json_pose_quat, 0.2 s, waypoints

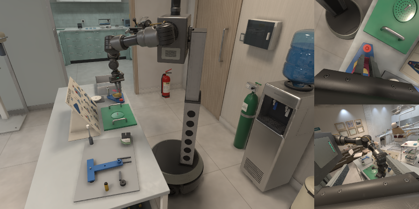R 434 -245 513, -2 100 -7, 100 2 -2, 110. L 481 38 103, -17 16 -97, 69 73 -1, 15. Base. Camera -125 1345 749, 19 -85 -48, -98 -22 0
{"right": {"position": [0.434, -0.245, 0.513], "rotation": [0.491, -0.519, -0.517, -0.472], "gripper": 0.110}, "left": {"position": [0.481, 0.038, 0.103], "rotation": [0.110, -0.368, -0.922, -0.040], "gripper": 0.015}, "base": [0.000, 0.000, 0.000]}

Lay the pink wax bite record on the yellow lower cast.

{"right": {"position": [0.433, -0.243, 0.514], "rotation": [0.490, -0.519, -0.517, -0.472]}, "left": {"position": [0.482, 0.035, 0.085], "rotation": [0.105, -0.368, -0.923, -0.040], "gripper": 0.000}}
